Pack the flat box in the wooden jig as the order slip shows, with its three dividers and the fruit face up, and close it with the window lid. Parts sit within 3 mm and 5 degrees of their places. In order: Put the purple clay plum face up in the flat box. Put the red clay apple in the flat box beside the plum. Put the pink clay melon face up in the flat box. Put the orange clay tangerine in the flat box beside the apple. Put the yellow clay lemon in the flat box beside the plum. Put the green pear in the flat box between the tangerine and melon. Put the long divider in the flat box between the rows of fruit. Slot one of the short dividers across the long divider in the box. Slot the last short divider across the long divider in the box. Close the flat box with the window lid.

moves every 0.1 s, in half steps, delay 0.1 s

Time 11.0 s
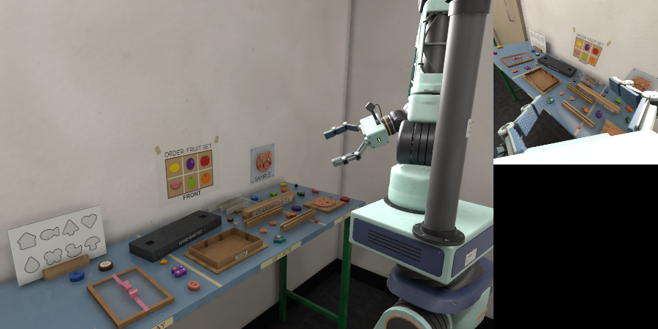C515 R567563524412542521502458591138e615458468

hold
B505499500
B516497500
B531495500
B545492500
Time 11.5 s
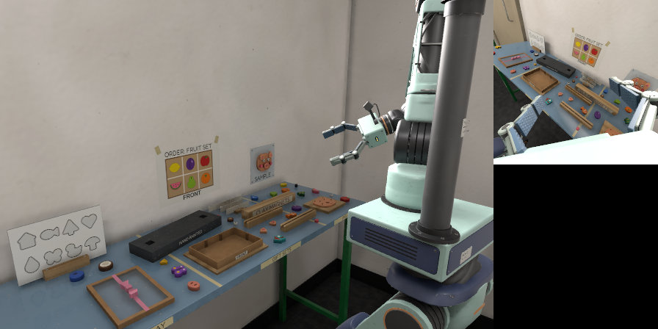C515 R565563528412542521502458591138e614458471

B553491500
B556490500
B552491500
B544492500
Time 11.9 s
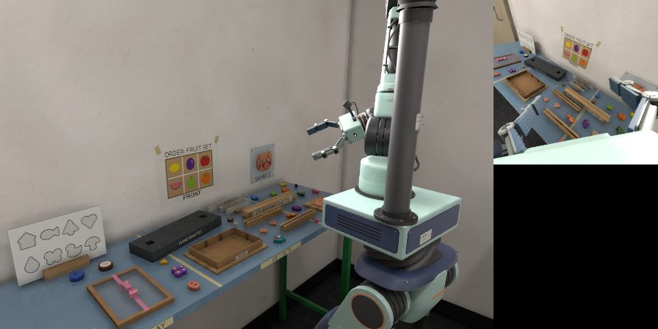C515 R553564551412542521502458591138e601458495

B530495500
B515497500
hold
hold
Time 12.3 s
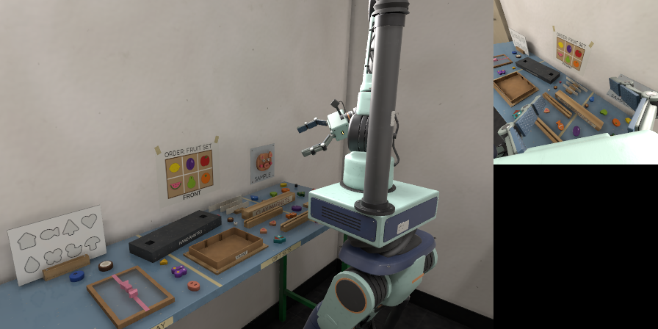C515 R549564559412542521502459591138e597458503

hold
hold
hold
hold
R501518504496502493500
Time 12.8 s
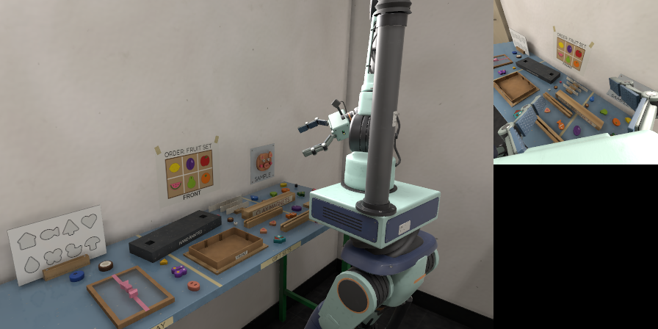C515 R549563558412542521502458591138e597458503

R500538510492502483500
R500566518483504471500
R500590527478508460460
R502608533474514453460
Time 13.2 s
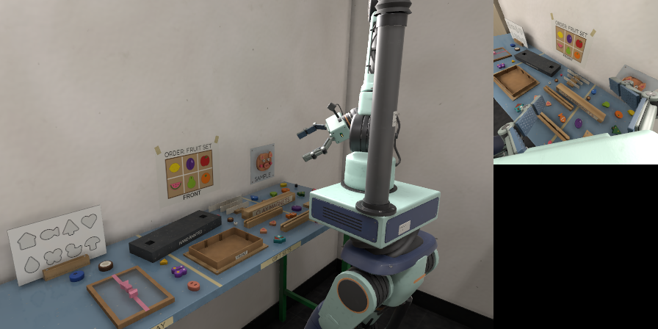C515 R549572561418553519499465594138e596458505

R501616531471516447460
R500620533473518447460
R500620533475520448460
R501614531476522452460
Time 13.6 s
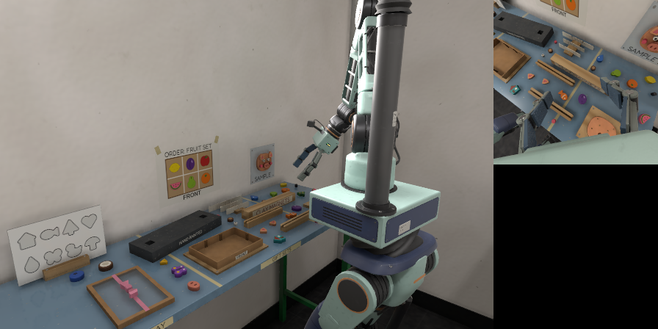C515 R549600568448585511501488599095e588465521

R500600527482520459460
R498574519489514470500
R500548510493510481500
R503522503
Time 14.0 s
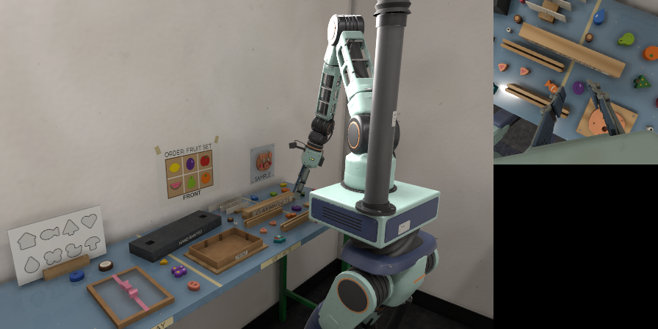C515 R549619574472596504512499599048e572473533

R502508500500502498500
hold
hold
hold
R502512500500502500500
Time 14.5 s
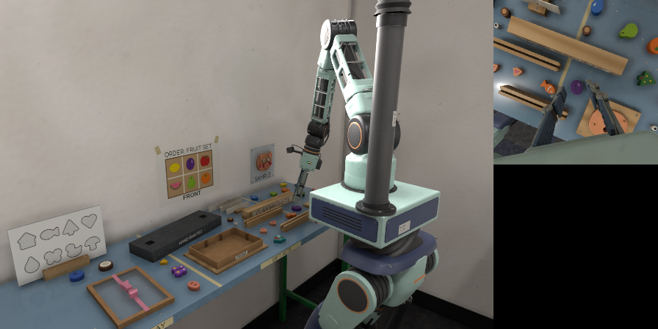C515 R549621574474596504514500599048e572474533

R502524500
R502532500
R500532500500502500500
R500526498
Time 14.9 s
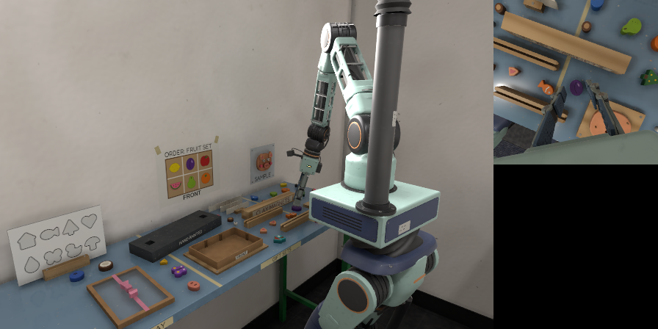C515 R549626574474597504514500599048e573478538

R500520500
R500512500
hold
hold
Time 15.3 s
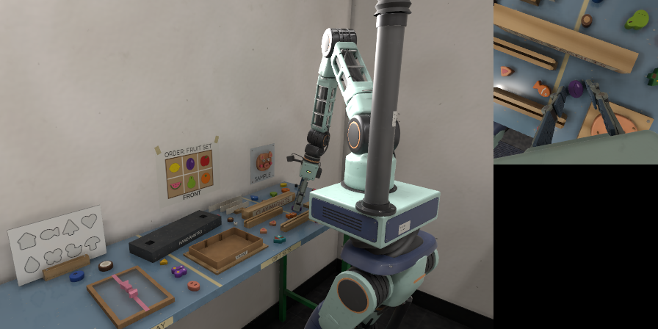C515 R549630574474597504515500599048e574480540

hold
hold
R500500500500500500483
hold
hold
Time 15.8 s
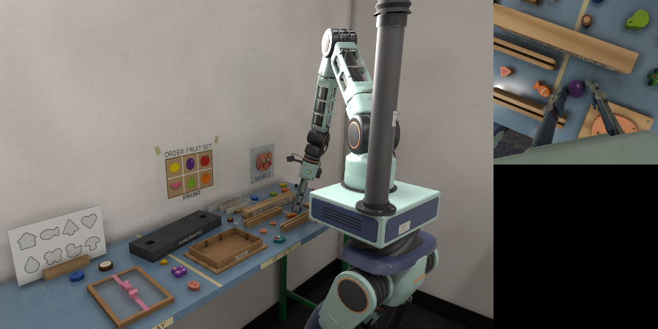C515 R549630574474597504515500599041e574480540

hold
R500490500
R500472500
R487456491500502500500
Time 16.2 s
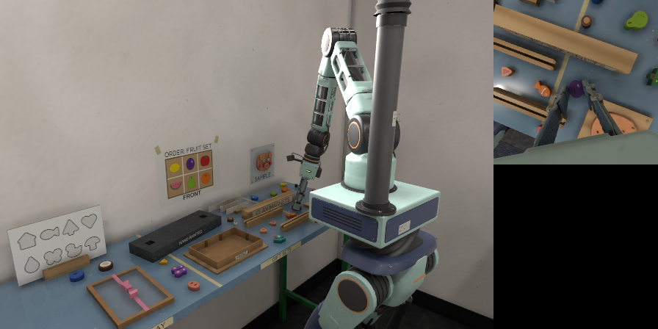C515 R549627574474597504515500599033e573478538

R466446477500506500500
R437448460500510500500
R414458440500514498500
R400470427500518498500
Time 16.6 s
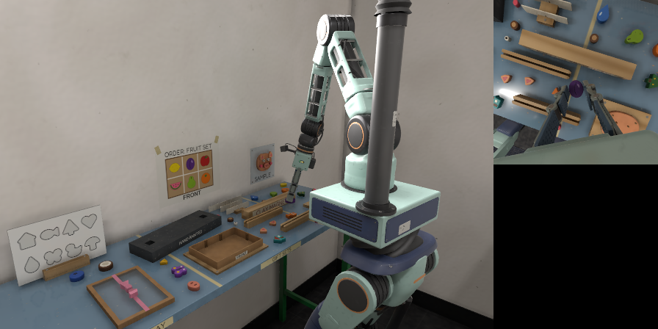C515 R537616565475597506522500597033e565469525

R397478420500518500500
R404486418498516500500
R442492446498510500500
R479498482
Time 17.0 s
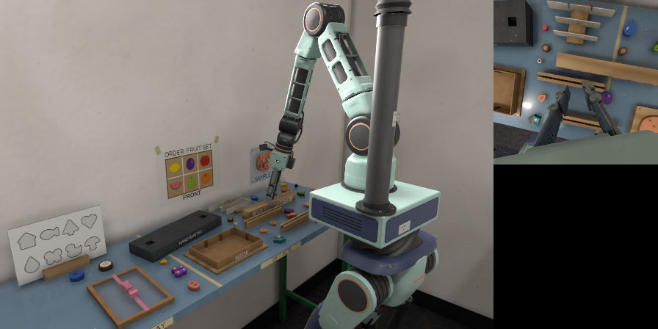C515 R518613550476597508533500595031e556466514

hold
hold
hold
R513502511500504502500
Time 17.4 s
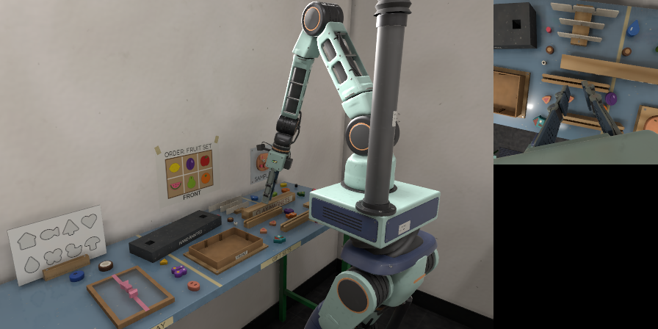C515 R517613550476597509533500594031e555466513

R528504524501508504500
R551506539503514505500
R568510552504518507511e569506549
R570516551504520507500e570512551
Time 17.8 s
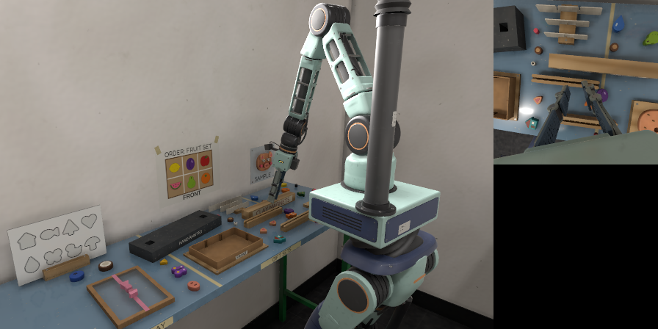C515 R525614556474596512541500591031e561466517

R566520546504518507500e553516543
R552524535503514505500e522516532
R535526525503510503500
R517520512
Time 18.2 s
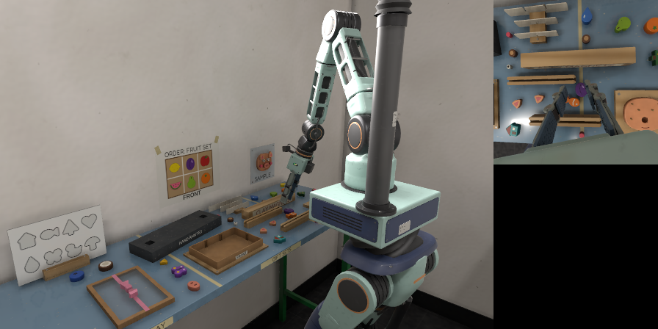C515 R539619565471594517552500585042e572469527

R507508504
hold
hold
hold
R500512500500502500500
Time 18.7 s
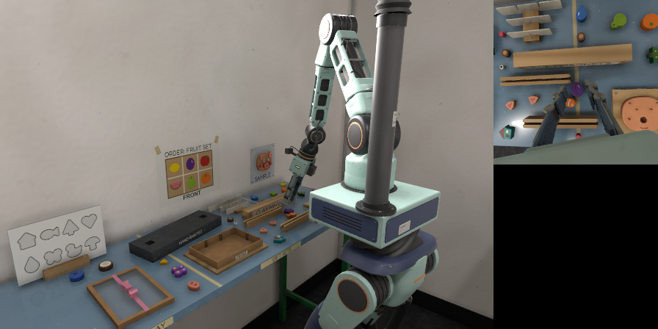C515 R540621566471594518553500585042e570471529

R500526498
R500532498
R502530500
R502526500
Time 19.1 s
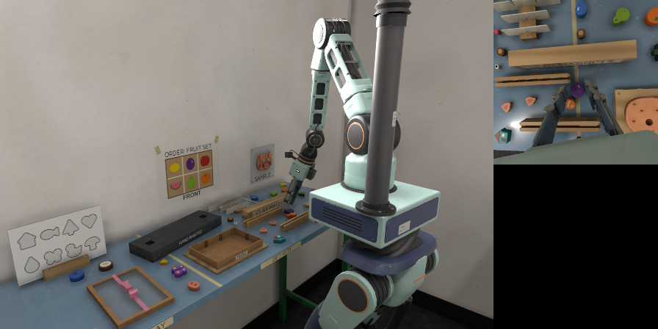C515 R540626566471594518553500585042e564476533

R500520500
R500510500
hold
R500500502
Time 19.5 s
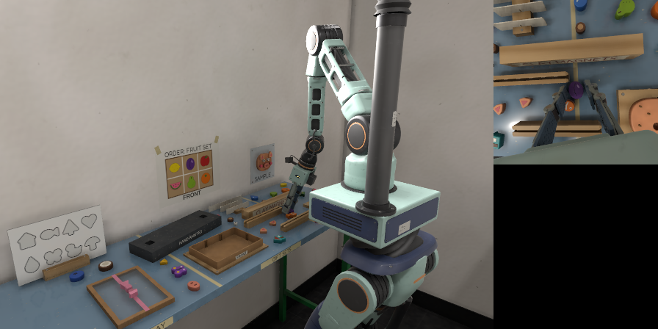C515 R540629566471594518553500585042e561478534

hold
R500500500502500500489
hold
R500500498500500500500
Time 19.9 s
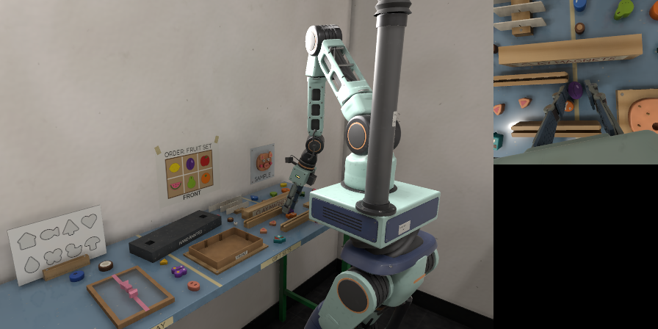C515 R540629566471594519553499585035e560478534

R500500500
R500498500
R500484500
R498466499
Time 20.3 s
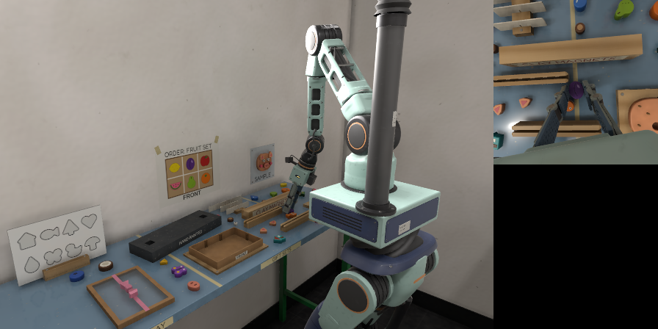C515 R540628566471594519553499585033e561477533

R495450495498500499500
R488444493
R486458491497502497500
R482480486497502497500e535488494
